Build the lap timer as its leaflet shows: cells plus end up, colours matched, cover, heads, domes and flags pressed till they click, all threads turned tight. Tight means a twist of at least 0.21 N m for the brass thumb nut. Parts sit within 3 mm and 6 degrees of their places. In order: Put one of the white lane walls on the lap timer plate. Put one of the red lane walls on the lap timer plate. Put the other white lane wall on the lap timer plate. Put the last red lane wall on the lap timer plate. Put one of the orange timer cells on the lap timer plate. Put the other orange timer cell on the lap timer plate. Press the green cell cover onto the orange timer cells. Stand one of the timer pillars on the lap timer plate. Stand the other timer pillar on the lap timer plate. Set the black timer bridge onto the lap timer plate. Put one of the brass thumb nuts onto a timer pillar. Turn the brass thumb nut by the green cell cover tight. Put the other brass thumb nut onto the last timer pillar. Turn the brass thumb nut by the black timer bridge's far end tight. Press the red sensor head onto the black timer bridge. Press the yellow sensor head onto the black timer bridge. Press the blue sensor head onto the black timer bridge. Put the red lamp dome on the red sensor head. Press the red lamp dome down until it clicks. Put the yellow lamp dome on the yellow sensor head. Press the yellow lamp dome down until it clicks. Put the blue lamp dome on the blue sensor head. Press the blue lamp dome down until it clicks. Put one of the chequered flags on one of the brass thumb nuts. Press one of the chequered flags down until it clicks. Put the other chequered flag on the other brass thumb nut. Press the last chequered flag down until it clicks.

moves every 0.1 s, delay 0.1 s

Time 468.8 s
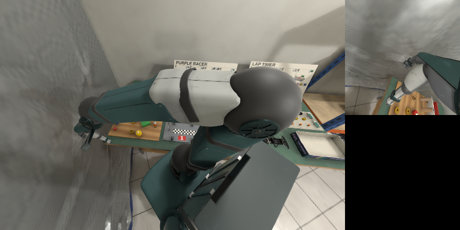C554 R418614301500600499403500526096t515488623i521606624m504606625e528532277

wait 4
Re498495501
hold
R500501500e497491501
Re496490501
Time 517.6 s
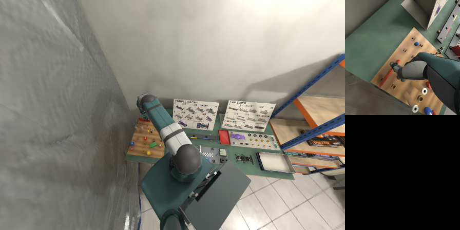C554 R426739414441580512578560484000t557558609i520545620m504548620e468617353

R499509501
hold
hold
R500500501500500500500
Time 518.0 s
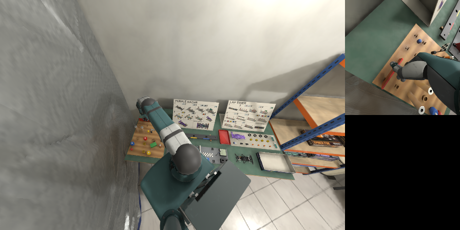C554 R425742414441580513578560483000t557558609i520545620m504548620e467624353

hold
hold
hold
R500506500t500499500
R500512500
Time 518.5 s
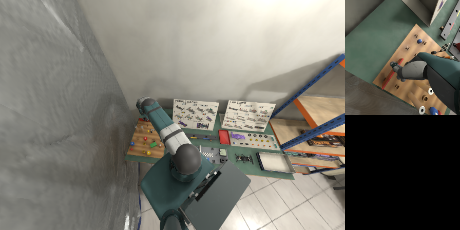C554 R425742414441580513578560483000t557558609i520545620m504548620e467624353

R500518500
R500521501
R501517502
R501511503
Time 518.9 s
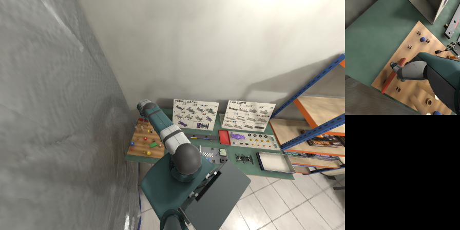C554 R425749415441580513578560483000t557557609i520545620m504548620e468633352

R501506502
R500502501
hold
hold
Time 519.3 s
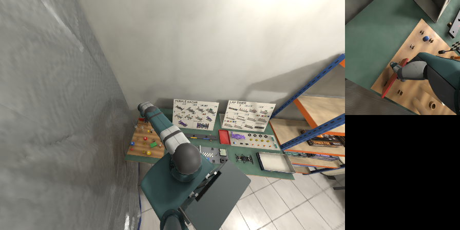C554 R425752415441580513578560483000t557557609i520545620m504548620e469638351

Rt493505500
Rt491509498
Rt492508497
Rt492506498
Rt493503499
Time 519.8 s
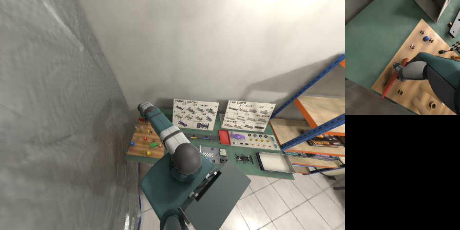C554 R425752415441580513578560483000t549564608i520545620m504548620e469638351

Rt494502501
Rt494501501i500501500
Rt494502501
Rt494502501
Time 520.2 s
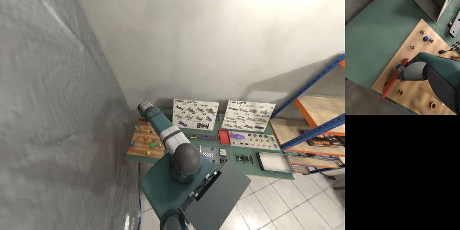C554 R425752415441580513578560483000t542566608i520545620m504548620e469638351

Rt494502501
Rt495501501
Rt497501500
R500500500
R501493500
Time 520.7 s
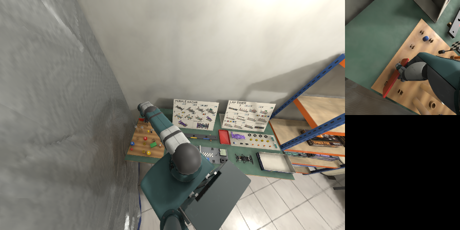C554 R425752416441580513578560483000t541567609i520546620m504548620e469638351

R501484500
R500470501
R500457500
R501445499
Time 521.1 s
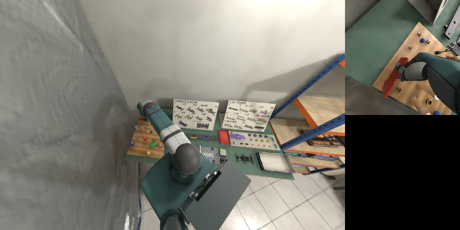C554 R425745416441580513578560483000t541567609i520547620m504548620e468628352

R506440497
R521446489499502500500
R537459479499504499500
R549480473499506499500
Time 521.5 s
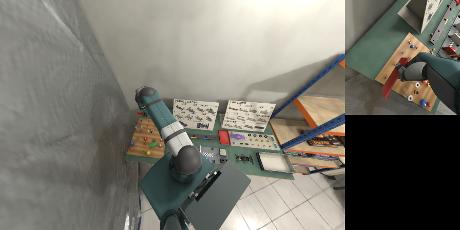C554 R429721413441580514578560482000t541567609i520547620m504548620e470600353

R555498470498507499500
R558506468498508499500
R558508468498509499500
R558509467498509499500
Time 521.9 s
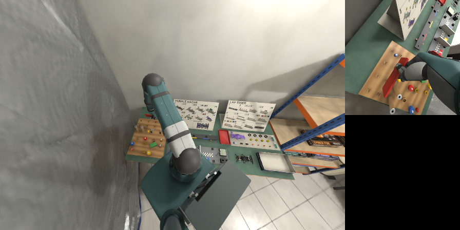C554 R452717401443580519576560473000t541567609i520547620m504548620e479583352

R557509467499510500500
R557508468499511500500
R557508468498512500500
R556508468498514500500
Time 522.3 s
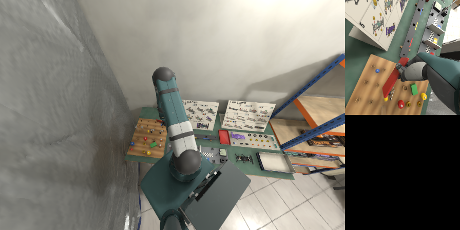C554 R478721387447581527571559461000t541567609i520547620m504548620e491578354

R556508468499515500500
R556508467499516500500
R555508467499518500500
R555509468498519500500
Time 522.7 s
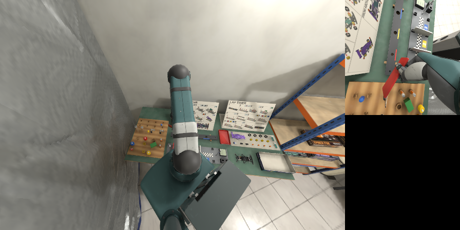C554 R504724373455581537560558445000t541567609i520547620m504548620e508577356

R555509468498520500500
R555508468499522500500
R554508468499523500500
R554509469499524500500
